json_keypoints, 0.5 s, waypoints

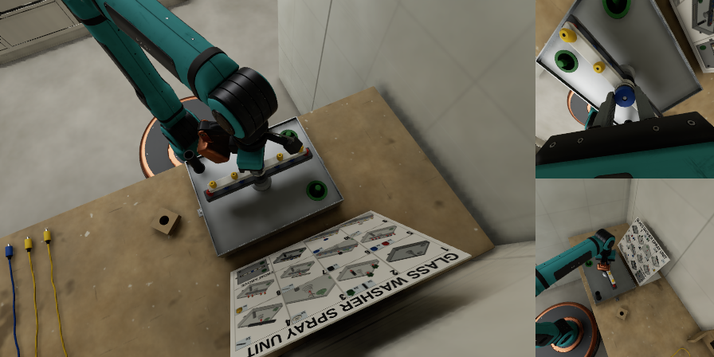R 472 240 167, 0 0 -100, 93 -37 0, 32. Camera 725 220 712, -36 6 -93, 29 95 -6
{"arm": {"points": [472.5, 240.0, 287.0, 447.9, 249.7, 167.1, 496.6, 230.3, 167.0]}}

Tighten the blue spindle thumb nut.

{"arm": {"points": [473.2, 239.5, 286.9, 465.9, 246.8, 166.9, 479.8, 232.4, 166.9]}}
